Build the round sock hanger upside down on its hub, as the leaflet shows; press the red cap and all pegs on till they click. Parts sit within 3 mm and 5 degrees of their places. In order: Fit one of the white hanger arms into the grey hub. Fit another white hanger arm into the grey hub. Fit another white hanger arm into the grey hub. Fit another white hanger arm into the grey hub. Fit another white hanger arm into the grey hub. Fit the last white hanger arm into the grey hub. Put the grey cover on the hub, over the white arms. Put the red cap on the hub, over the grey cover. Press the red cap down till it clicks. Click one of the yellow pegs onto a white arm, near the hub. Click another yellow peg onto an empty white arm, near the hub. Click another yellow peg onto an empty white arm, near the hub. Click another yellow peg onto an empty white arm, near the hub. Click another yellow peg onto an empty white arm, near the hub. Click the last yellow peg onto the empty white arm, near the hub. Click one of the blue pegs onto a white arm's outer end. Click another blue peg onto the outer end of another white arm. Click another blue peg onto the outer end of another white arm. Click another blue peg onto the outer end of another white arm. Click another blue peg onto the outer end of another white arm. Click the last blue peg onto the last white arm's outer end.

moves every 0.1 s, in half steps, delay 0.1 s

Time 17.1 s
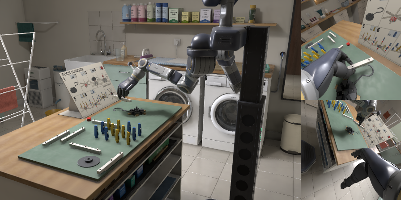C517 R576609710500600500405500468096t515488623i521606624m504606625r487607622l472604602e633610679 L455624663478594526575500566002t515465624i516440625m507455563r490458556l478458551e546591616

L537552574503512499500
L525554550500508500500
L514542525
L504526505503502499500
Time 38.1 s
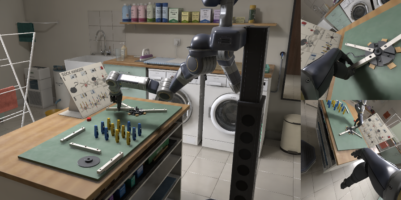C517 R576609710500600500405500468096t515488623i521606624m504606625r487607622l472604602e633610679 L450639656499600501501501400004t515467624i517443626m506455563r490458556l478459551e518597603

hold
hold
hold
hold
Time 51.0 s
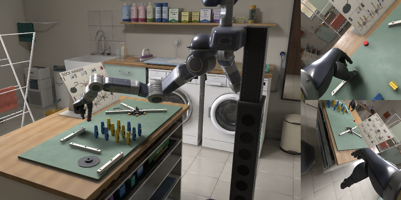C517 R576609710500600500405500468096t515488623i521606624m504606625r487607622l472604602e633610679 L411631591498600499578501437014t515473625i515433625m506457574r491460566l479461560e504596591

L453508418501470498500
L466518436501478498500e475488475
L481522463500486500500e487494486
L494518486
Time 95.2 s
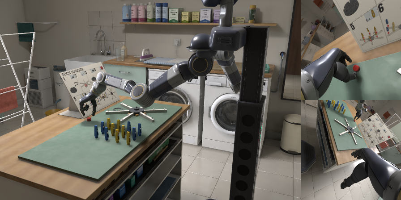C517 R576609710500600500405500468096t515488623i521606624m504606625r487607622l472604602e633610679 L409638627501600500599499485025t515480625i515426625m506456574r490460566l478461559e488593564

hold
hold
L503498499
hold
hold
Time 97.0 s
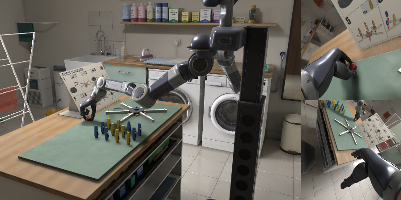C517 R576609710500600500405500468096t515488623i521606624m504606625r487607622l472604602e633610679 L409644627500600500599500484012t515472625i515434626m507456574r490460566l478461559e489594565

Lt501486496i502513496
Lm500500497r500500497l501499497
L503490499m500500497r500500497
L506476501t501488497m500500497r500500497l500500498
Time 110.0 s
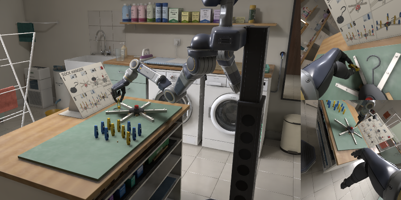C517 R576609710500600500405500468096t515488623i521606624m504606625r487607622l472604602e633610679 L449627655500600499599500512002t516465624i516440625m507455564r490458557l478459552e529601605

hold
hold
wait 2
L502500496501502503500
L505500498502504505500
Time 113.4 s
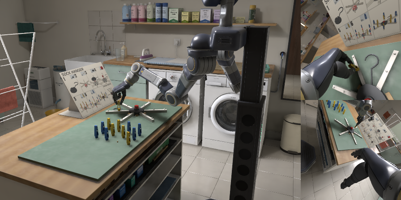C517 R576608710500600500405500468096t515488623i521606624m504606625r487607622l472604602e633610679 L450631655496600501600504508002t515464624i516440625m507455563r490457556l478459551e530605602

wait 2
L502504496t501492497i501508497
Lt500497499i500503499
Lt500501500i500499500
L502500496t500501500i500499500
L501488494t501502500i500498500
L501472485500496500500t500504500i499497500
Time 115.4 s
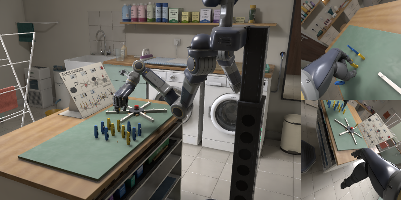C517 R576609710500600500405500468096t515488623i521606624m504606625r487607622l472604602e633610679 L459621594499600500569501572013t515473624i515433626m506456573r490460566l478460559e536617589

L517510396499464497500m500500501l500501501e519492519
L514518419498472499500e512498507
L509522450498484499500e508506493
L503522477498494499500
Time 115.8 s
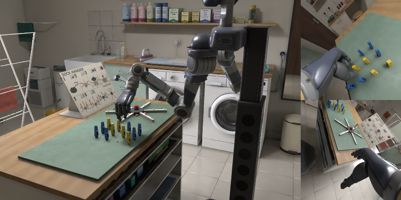C517 R576609710500600500405500468096t515488623i521606624m504606625r487607622l472604602e633610679 L463624570500600501546500589013t515473624i515434626m506456574r490460566l478461560e540617590

L500514491
L500504496500498500500
hold
hold
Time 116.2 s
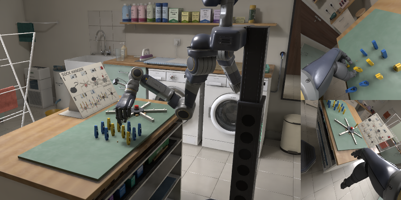C517 R576609710500600500405500468096t515488623i521606624m504606625r487607622l472604602e633610679 L463626568500600500545500590013t515473624i515434626m506456574r490460566l478461560e540618589

L501506498
L501516498
L502528496
L502536496t500496500i500505500
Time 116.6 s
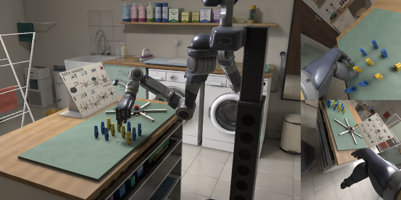C517 R576609710500600500405500468096t515488623i521606624m504606625r487607622l472604602e633610679 L463629569500600500544500590013t515473624i515434626m506456574r490460566l478461560e542619587

L501532498
L501522498t500496500i501506500
Lt500496500i501506500
Li501506500
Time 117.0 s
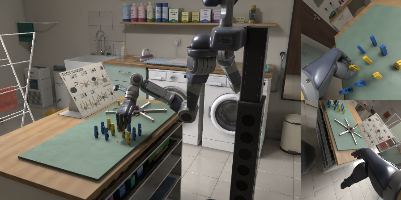C517 R576609710500600500405500468096t515488623i521606624m504606625r487607622l472604602e633610679 L463635568500600500544500590006t515469624i516439626m506456574r490460566l478461560e544620584

Lt499496500i500506500
Lt500498500i500503499
Lt501494498i501507497m500500498r500500498l501499498
Lt502489496i502510495m500500497r500500497
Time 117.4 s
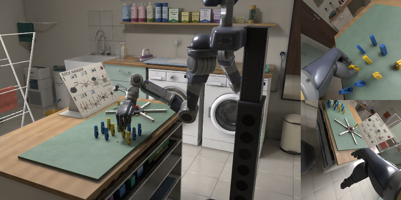C517 R576609710500600500405500468096t515488623i521606624m504606625r487607622l472604602e633610679 L463635569500600500544500590004t515468625i516442626m506456574r490460566l478461560e544620584

Lt501489496i502510496m500500497l501499497
L501488498t501490497m500500497r500500497
L503472499500502500500t500492498i501509498m500500497r500500497l501500498
L508446511500506500500i501508498m500500497l500500498
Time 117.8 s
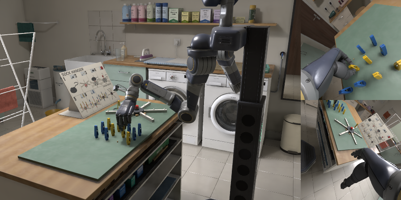C517 R576609710500600500405500468096t515488623i521606624m504606625r487607622l472604602e633610679 L463633569500600500545500589002t515467624i516443625m506456570r490460563l479460557e543620586

L513426527500510500500m500500497r500500497l500500498e491470550
L524418553500518500500t501492498m500500497l500500498e516454576
L535424578500526500500i501507497m500500497r500499497l500499498e544440587
L545444594500532500500t501493498m500500497l500499498e564446571
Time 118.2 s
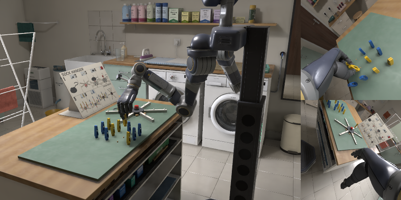C517 R576608710500600500405500468096t515488623i521606624m504606625r487607622l472604602e633610679 L466619575500600500552500585003t515467624i516443626m507456567r490460560l479460554e543614595

L547466602500534500500e574458544
L548486605500536500500e573472521
L546496604500536500500i501507498r500499499e562488504
L546500604500536500500e548496496
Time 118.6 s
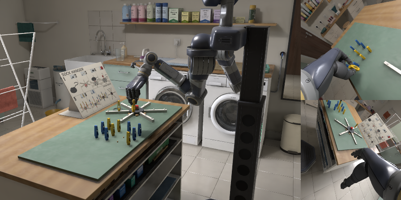C517 R576609710500600500405500468096t515488623i521606624m504606625r487607622l472604602e633610679 L477611601500600500575500567003t515467624i516443625m507456564r490459558l478459552e561604606

L547500607501536498500t502493498r500499499
L549500608501536498500
L547500607502536501500
L548504605502536501500e527490501
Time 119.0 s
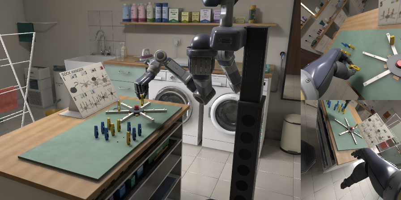C517 R576609710500600500405500468096t515488623i521606624m504606625r487607622l472604602e633610679 L486611622500600499588500547003t516467624i516443625m507456564r490458557l478459552e567603605

L548512605501536498500e524488502
L545528601501536498500e517494498
L541546592503534499500e514504491
L532556572502526501500
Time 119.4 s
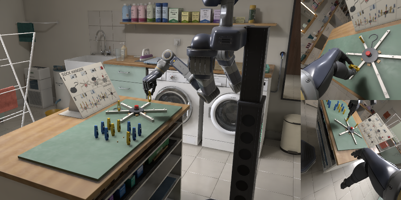C517 R576609710500600500405500468096t515488623i521606624m504606625r487607622l472604602e633610679 L496614646500600499598500521003t516467624i516443625m507456564r490458557l478459552e572601605

L522554548502516501500
L511542522503508499500e491518486
L504526505
L501510498
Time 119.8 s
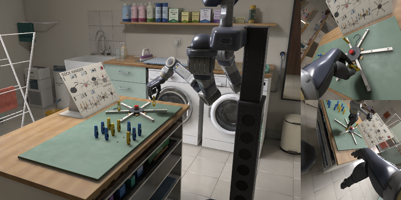C517 R576609710500600500405500468096t515488623i521606624m504606625r487607622l472604602e633610679 L502625658500600500600500507003t516467624i516443625m507456564r490458557l478459552e572605602

hold
hold
hold
Lt500493498i501507498
hold
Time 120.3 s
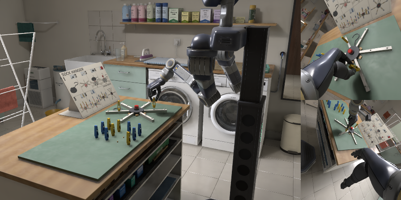C517 R576609710500600500405500468096t515488623i521606624m504606625r487607622l472604602e633610679 L502627658500600500600500507003t516467624i516443625m507456564r490458557l478459552e572605601

hold
hold
hold
L499500497500504500500
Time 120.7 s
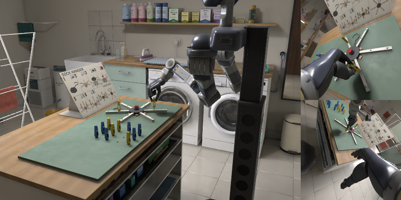C517 R576609710500600500405500468096t515488623i521606624m504606625r487607622l472604602e633610679 L502627658500600500600500507003t515467624i516443626m507456564r490458557l478459552e572605601

L500502496500508500500
L500504496
L499504497500502500500
L499504497
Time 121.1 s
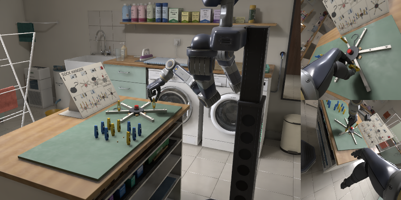C517 R576609710500600500405500468096t515488623i521606624m504606625r487607622l472604602e633610679 L501628658500600500600500503003t515467624i516443626m507456564r490458557l478459552e572606600

L500506496
L500506496
L502504496
L501504498
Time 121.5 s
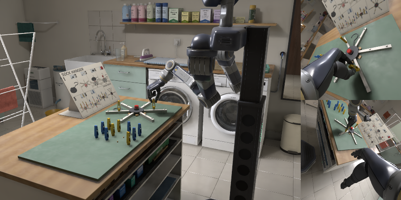C517 R576609710500600500405500468096t515488623i521606624m504606625r487607622l472604602e633610679 L501629658500600500600500503003t515467624i516443626m507456564r490458557l478459552e572607600

hold
hold
hold
L502508496t501489497i502511496
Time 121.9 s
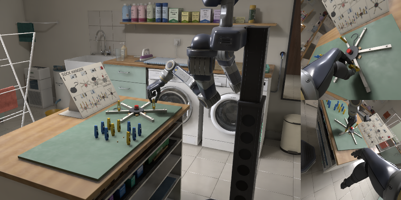C517 R576609710500600500405500468096t515488623i521606624m504606625r487607622l472604602e633610679 L501629658500600500600500503003t515467624i516443626m507456564r490458557l478459552e572607600

L502516496t501488496i502513495m500499499l500499499
L502522496t501487496r500499499
L502526496i502512496
Lm500500499
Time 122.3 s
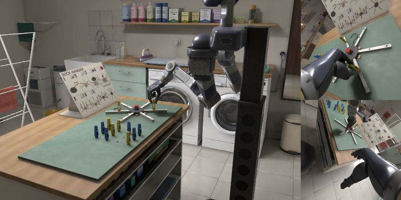C517 R576608709500600500405499468096t515488623i521606624m504606625r487607622l472604602e633610679 L501630658500600500600500503003t515467624i516443625m507455564r490457556l478458551e571608599

hold
L500508496
L500502496
L499500497
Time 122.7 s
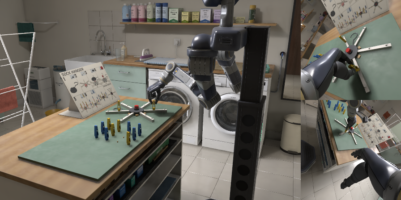C517 R576609710500600500405499468096t515488623i521606624m504606625r487607622l472604602e633610679 L501631658500600500600500503003t515467624i516443625m507455563r490457556l478458551e571608599

hold
L502502496
hold
L502502496500498500500
L501498498500492500500t502488497
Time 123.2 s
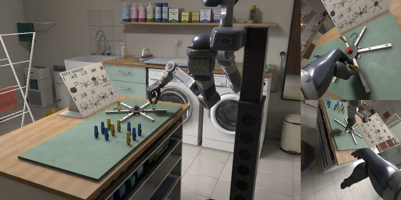C517 R576609710500600500405500468096t515488623i521606624m504606625r487607622l472604602e633610679 L501631658500600500600500504003t515467624i516443625m507455563r490457556l478458551e571608599

L501494498500484500500
L501494498500480500500
L502498496500480500500
L502498496500488500500i502511496
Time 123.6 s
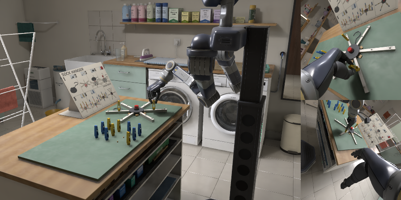C517 R576609710500600500405500468096t515488623i521606624m504606625r487607622l472604602e633610679 L501630658500600500599500515003t514467624i516443625m507455563r490457556l478458551e571606601

L500498496500498500500
L499498497500514500500
L501498498500524500500
L502502496500518500500
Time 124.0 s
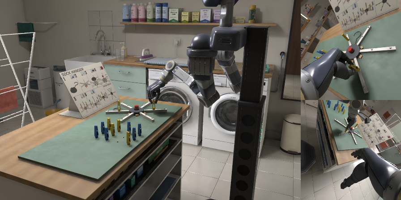C517 R576609710500600500405500468096t515488623i521606624m504606625r487607622l472604602e633610679 L501630658500600500599500512003t515467624i516443625m507455563r490457556l478458551e571606601

L502504496
hold
hold
L501502498t501494498i500505498
L501504498t500501500i500501500
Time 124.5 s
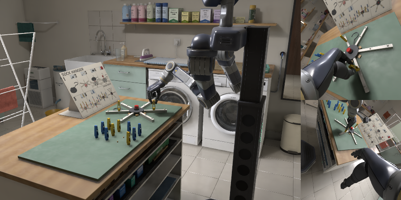C517 R576609710500600500405500468096t515488623i521606624m504606625r487607622l472604602e633610679 L501631658500600500600500506003t515467624i516443625m507455563r490457556l478458551e571607600

L501502498t500502500i500499500
L499498497t500501500
L499486493t500501500i500498500
L499472486500498500500t501503500i500497500e507490508
L492458464502490501500t500506500i499492500m500500502r500502504l500501501e508490506
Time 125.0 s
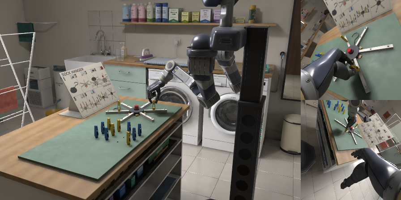C517 R576609710500600500405500468096t515488623i521606624m504606625r487607622l472604602e633610679 L501629657500600499600500506006t515469624i516441626m507455563r490457556l478458551e571607600

L485456440502484501500t500504500m500501507r500501504l501503503e504496502
L476470410500476500500t500501500m500501505r500503504l501503504
L468488390498470499500m500501507r500501505l501501505
L466498382500466500500m499500505r500501505l500500504
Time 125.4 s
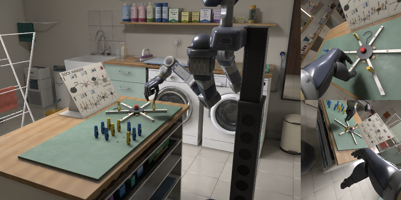C517 R576609710500600500405500468096t515488623i521606624m504606625r487607622l472604602e633610679 L497621642500600500598500521014t515473624i515433626m507456568r490460561l479461555e572607599

L466500377500466500500m499500505e490522476
L466500377500466500500l500500502e490518481
L468498378498466499500r500500501e483516484
L468498378497466501500m500500501e480514487
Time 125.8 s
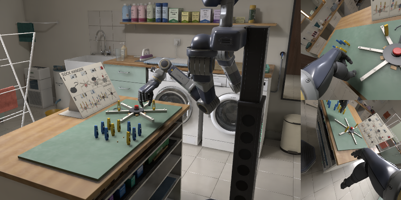C517 R576609710500600500405500468096t515488623i521606624m504606625r487607622l472604602e633610679 L489621616500600501589499545013t515473624i515433626m506457573r490460565l479461558e570612594

L466500377497466501500r500500501l500500501e476512489
L465500379500468500500e471510496
L467500380500466500500e467506503
L468500378498466499500e460504506
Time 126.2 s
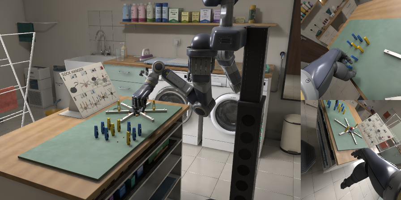C517 R576609710500600500405500468096t515488623i521606624m504606625r487607622l472604602e633610679 L481621589500600501575499566013t515473624i515433626m506457574r490460566l478461560e564615592

L468500378499466502500e454500509
L467500380499468502500
L468500385500468500500
L472510403500472500500
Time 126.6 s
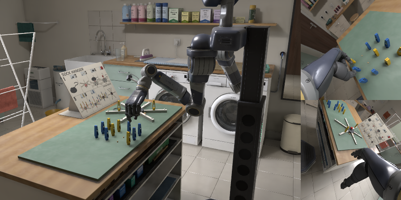C517 R576609710500600500405499468096t515488623i521606624m504606625r487607622l472604602e633610679 L474621563500600500556499583013t515473624i515433626m506457574r490460566l478461560e554615594

L480518428499480502500
L490522456499490502500
L495520479497496501500
L499512493
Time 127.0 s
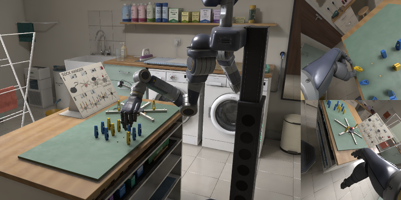C517 R576609710500600500405500468096t515488623i521606624m504606625r487607622l472604602e633610679 L470625550500600500544499590013t515473624i515433626m506457574r490460566l478461560e545615594

hold
hold
hold
L501508498
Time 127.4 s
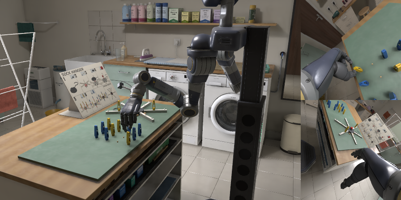C517 R576609710500600500405500468096t515488623i521606624m504606625r487607622l472604602e633610679 L470626550500600500544500590013t515473624i515433626m506457574r490460566l478461560e546616593

L501516498
L501528498502498501500
L501536498t500496500i500505500
L501530498t500495500i500506500e517506489
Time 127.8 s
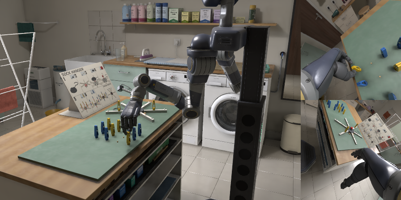C517 R576609710500600500405500468096t515488623i521606624m504606625r487607622l472604602e633610679 L470631550500600500543500590013t515472624i515433626m506457574r490460566l478461560e548617591

L501520498i500506500
L502510496t500496500i501506500
Lt500496500i501506500
L501500498t500496500i501506500
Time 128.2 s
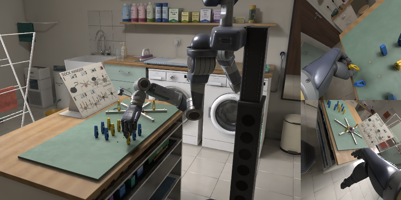C517 R576609710500600500405500468096t515488623i521606624m504606625r487607622l472604602e633610679 L470635550500600500543500590004t515467624i516440626m506457574r490460566l478461560e551618589

Lt500498499i500504498
Lt501493498i501508497m500500498r500500498l501500498
Lt501489496i502511495m500500497r500500497
Lt501488496l501500497
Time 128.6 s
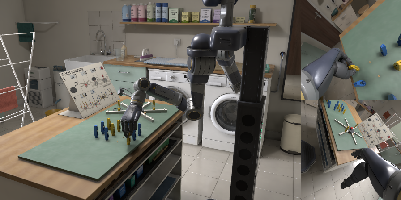C517 R576609710500600500405500468096t515488623i521606624m504606625r487607622l472604602e633610679 L470635550500600500543500590003t515467625i516443626m506456573r490460565l479461559e551618589

Lt501487496i502511496m500500497r500500497l501500497
L501494498t501490497i501510497m500500497r500500497
L501480498500502500500i501509497m500500497r500500497l500500498
L500458509500506500500t501491498m500500497r500500497l500500498
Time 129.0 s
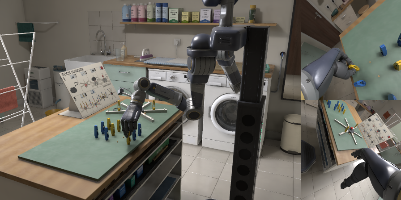C517 R576609710500600500405500468096t515488623i521606624m504606625r487607622l472604602e633610679 L470634550500600500544500590002t515466624i516443625m506456570r491460561l480461555e551618589

L497434530500516500500t501492498m500500497l500500498
L496424559500528500500i501508498m500500497r500499497l500499498
L495426586500540500500m500500497
L493444605501548498500t501492498m500500497r499499499l500499499
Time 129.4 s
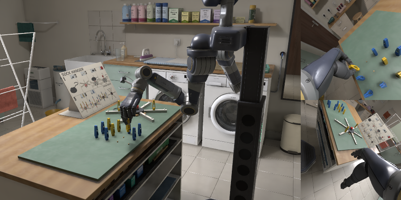C517 R576609710500600500405500468096t515488623i521606624m504606625r487607622l472604602e633610679 L469620560500600500557500582003t515467624i516443626m506456566r491460558l479460553e547614595

L491468613501552498500m500499498r499499499l500499499e519482524
L492488616502554501500e526490514
L492496616502556501500r500498499e523494508
L492498616500556500500i501507498
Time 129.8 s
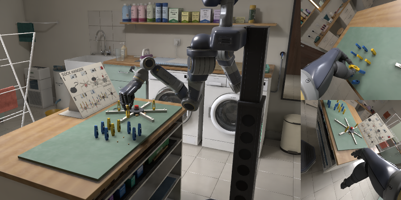C517 R576609710500600500405500468096t515488623i521606624m504606625r487607622l472604602e633610679 L467613585500600500585500553003t515467624i516443626m506455564r490459557l478459552e550610600

L491500618503556499500r500499500
L491500618503554499500
L491500618502554501500
L491500618502554501500e496480520
